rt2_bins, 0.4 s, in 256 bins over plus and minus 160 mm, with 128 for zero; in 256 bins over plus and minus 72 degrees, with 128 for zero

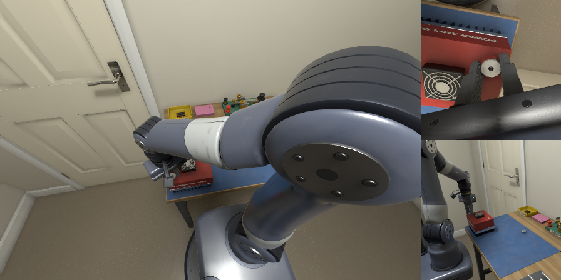R 269 229 108, 0 0 -100, -46 89 -1, 24. Base. Camera 13 141 624, 60 -10 -80, -17 -99 0

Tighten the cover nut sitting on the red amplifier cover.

0 128 129 128 129 129 36 212 128 128 128
